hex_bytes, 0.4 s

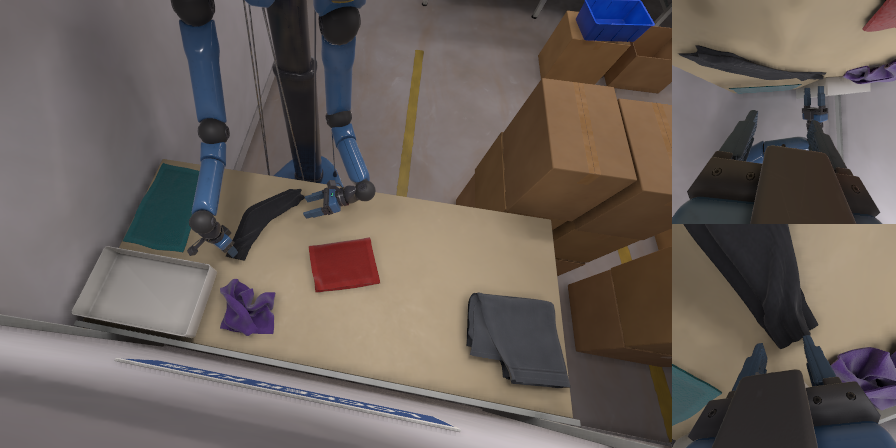R -403 1130 414, 5 100 -3, 81 -6 -59, 53. L -100 1060 556, -92 37 -9, -1 -27 -96, 72. Base. Camera 1186, 0 91 42, 100 0 0

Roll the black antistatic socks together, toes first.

7F37E98978078155606E78208887C36BD8005B333A800800800
